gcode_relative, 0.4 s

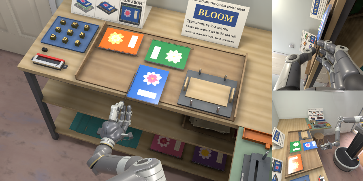R 743 -6 20, 100 1 0, 1 -24 -97, 11, tips 0 -17 176, 30 6 176, 0 16 179, -30 6 176. Base. Camera -32 -344 1303, 56 19 -81, 32 -95 -1

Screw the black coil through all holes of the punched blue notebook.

G91 G1 X-1.3 Y0.4 Z-0.9 A-28.5 B-0.2 C-0.4 S30.5
M100 (thumb) 0.0 -10.9 0.2
M100 (index) 0.0 14.1 0.9
M100 (middle) 0.0 8.0 -0.9
M100 (ring) 0.0 15.4 0.9
